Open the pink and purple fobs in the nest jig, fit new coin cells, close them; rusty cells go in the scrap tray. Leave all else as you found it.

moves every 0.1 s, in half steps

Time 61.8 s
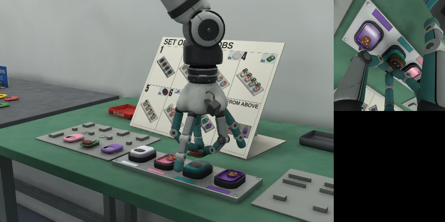C514 R512571448500600500431500572014t500485633i600467639m509512633r491512633l405469642e448433434

R411498564i497501502l501500500
R411498564500496500500
R409498564i495502503l501500500
R409498564501496502500i498501501
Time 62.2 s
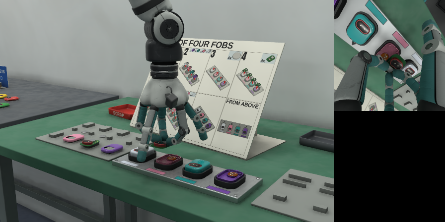C514 R493572462500600500429500571014t500485633i596469642m509512633r491512633l406470643e440425442

R409498564501496502500
R412498566500496500500i498500501
R411498564502496499500
R411498564
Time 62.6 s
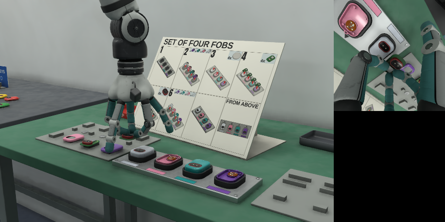C514 R474572476500600500427500569014t500485633i594469643m509512633r491512633l406470643e431420451

R411498564501496502500
R409498564501496502500
R411498564501496502500
R411498564
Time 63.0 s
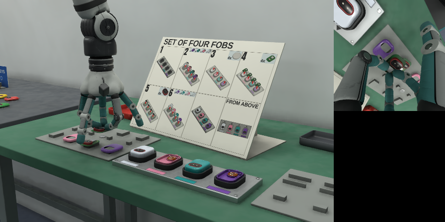C514 R454571491500600500426500567014t500485633i594469643m509512633r491512633l406470643e422417460

R411498564502496499500
R411498564502496499500
R411498564501496502500
R413502563501496502500
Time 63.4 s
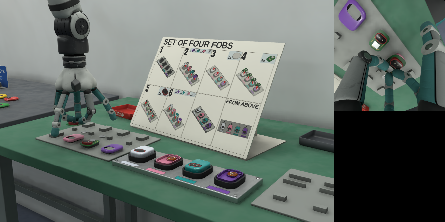C514 R435571505500600500424500565013t500485633i594469643m509512633r491512633l406470643e411416469

R413508563
R425518553501496502500
R440530542
R462534527
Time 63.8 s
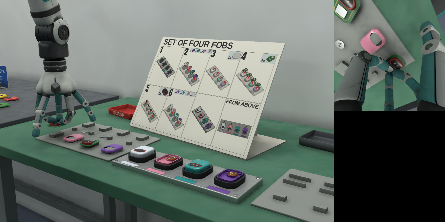C514 R421575515500600499423501563013t500485633i594469643m509512633r491512633l406470643e403420478

R483532512
R497524503
R501518497
hold
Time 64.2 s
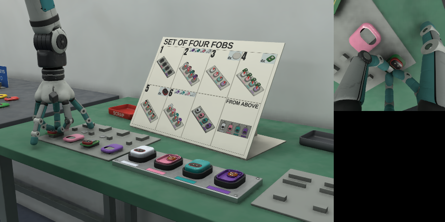C514 R418581517500600500422500563013t500485633i594469643m509512633r491512633l406470643e403424483

R501502497502500499500
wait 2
Rt500503498m498498499r502498498
Rt500501500m500499500r500499500
Rt500499500m500501500r500501500
Rm501501500r499501500
Rt500498500
Rt500498500m501502500r499502500
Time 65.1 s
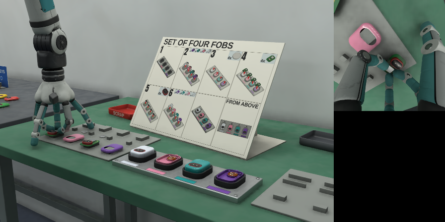C514 R419582517500600500422500563015t500484633i594469643m509513633r491513633l406470643e403425483

Rt500497500m502503500r498502500
Rm503503500
Rm502502500
hold
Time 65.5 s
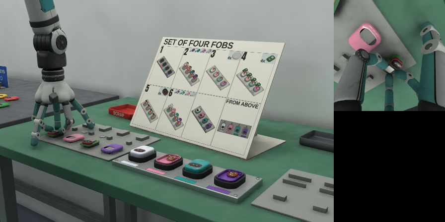C514 R419582517500600500422500563021t500481633i594469643m512516633r489514633l406470643e403425483

R499494498
R499484498
R501468497i508498495m499500500l492497495
R501450497i513496492l488496492
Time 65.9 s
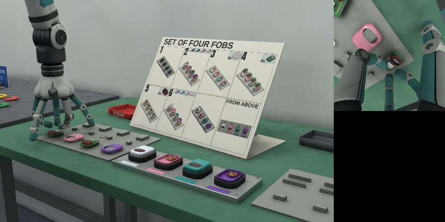C514 R418579517500600500422500563022t500481633i595469642m512516633r489514633l405469642e402422481

R502442499i513496491m499499500l487496491
R499452498i510497492l490497493
R499468498i506498494l493498494
R500484500i508498493l495498496
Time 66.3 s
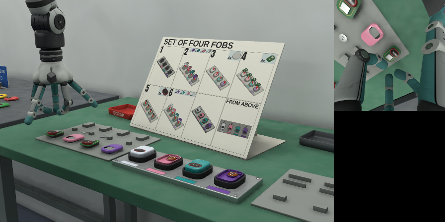C514 R418568517500600500422500563021t500481633i607465634m511515633r489514633l390464632e399415475

hold
Ri504499496l498499498
R501498497i502499498
hold
hold
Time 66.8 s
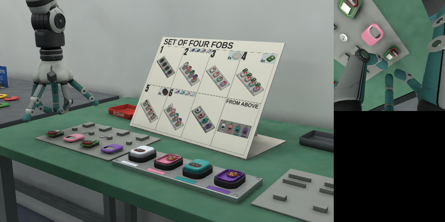C514 R419568517500600500422500563021t500481633i613463629m511515633r489514633l388463629e399415475

R503498497
hold
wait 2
Rt500495504m503504504r498504504
Rt500478513m514518513r487519513
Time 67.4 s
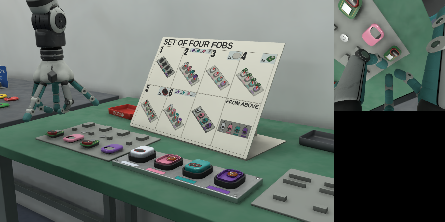C514 R419568517500600500422500563023t500480634i613463629m511516634r488515634l387463629e399415474

Rt500456516m525535516r475535516
Rt500443510m533546510r467546510
Rt500454501m529540501r471540501
Rt500472496m518525496r482525496
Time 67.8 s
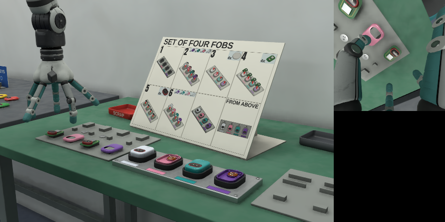C514 R419568517500600500422500563137t500421650i613463629m545562650r456561650l387463629e399415474

Rt500489497r492512497
hold
hold
R505496494t500506500m499498500r501498500
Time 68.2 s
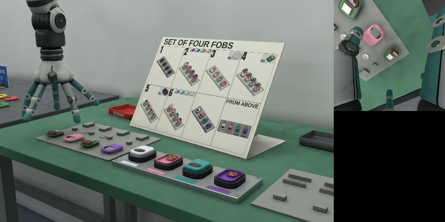C514 R419568517500600500422500563158t500410647i613463629m552572647r447573647l387463629e399415474

R510494491t500510500m497495500r503495500
R518494484502502499500t500512500m495493500r505492500
R527496479t500509500m494492500r506492500
R535496472503504497500t500506500m494492500r506492500
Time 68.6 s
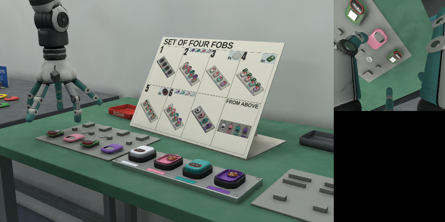C514 R422567514500600501423499564141t500424647i613463629m547564647r453565647l387463629e401414472

R544498465503504497500t500504500m494492500r506492500
R551498461503506497500t500504500m494491500r506491500
R554500458503506497500t500505500m493491500r506491500
R556498457505506496500t500506500m493491500r506491500
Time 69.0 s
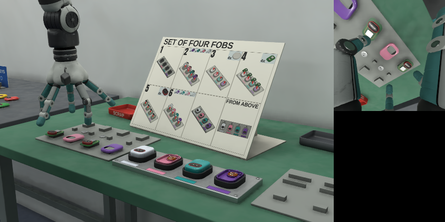C514 R433567507502600504426499567120t500429647i613463629m539554647r460554647l387463629e407413468

R556498457505506496500t500507500m493491500r507491500
R558498457505506496500t500508500m493491500r507491500
R556500457503506497500t500508500m493491500r507491500
R556498457503506497500t500508500m493490500r507491500
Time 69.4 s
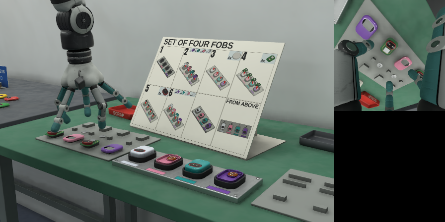C514 R444567499504600507428498570099t500438647i613463629m532544647r467545647l387463629e413412462

R556498457505506496500t500508500m493490500r507491500
R555498455505506496500t500508500m493490500r507491500
R555500455503506497500t500509500m493491500r507490500
R556500457503506497500t500510500m494491500r507490500
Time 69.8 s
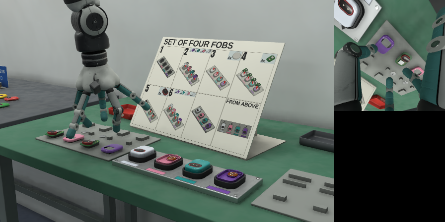C514 R458567489507599510432497573070t500449647i613463629m522531647r477533647l387463629e419413456

R556498457505506496500t500511500m494491500r507490500
R556498457505506496500t500511499m493490499r507491499
R556498457505506496500t500511499m493490499r507491499
R553500456503504497500t500511500m493490500r507491500
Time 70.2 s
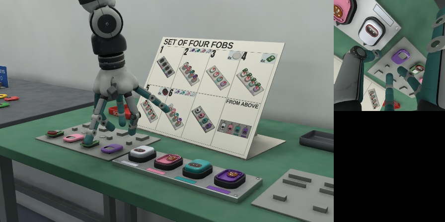C514 R470567480509599514435496576043t500463647i613463629m515520647r485521647l387463629e425414449

R553500456503506497500t500511500m494492500r506491500
R554498458505506496500t500511500m497496500r503495500
R556498457505506496500t500511500m498497500r503496500
R556498457505506496500t500511500
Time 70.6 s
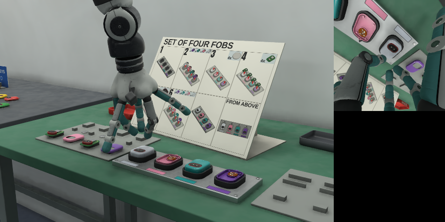C514 R483567471512598517438494578021t500477647i613463629m510513647r490514647l387463629e431416443

R554500458506506498500t500503498i499500501m497496498r503495498
R550502459504506499500t500511493i497501503m492490493r507489493l504501504
R549506461503504497500t500503500i499500500m499500500r500500499l499500500
R540510468503504497500t500504499i499500500m498498498r502498498l501501501
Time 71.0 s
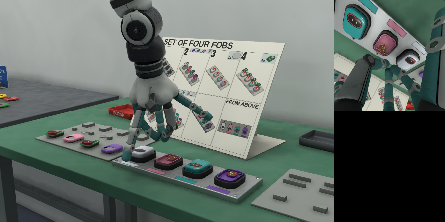C514 R493568463513597519441492580006t500487643i612464630m506507644r493507644l388464630e436419437

R530514476503504497500t500508496i498501502m495494496r506494496l503501502
R518518484t500513491i496501503m492490492r509490492l506502505
R508518491t500508495i495502504m494493495r507493495l506502504
R503516497t500503499i494502504m495497497r505497497l504501503
